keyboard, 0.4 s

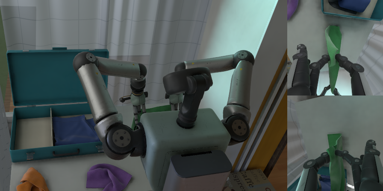R 299 1048 1331, 5 97 22, 27 20 -94, 0, tips 0 -12 143, 23 87 141, 0 6 144, -23 78 145. L 99 1041 1277, 9 97 23, -28 -20 94, 0, tips 0 9 145, 23 -83 143, 0 -8 147, -23 -78 145. Base. Camera 1320, 8 59 80, 99 -13 0

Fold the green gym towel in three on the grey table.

R> d9 f31 s33 k1 x1 L> d9 f32 s32 k1
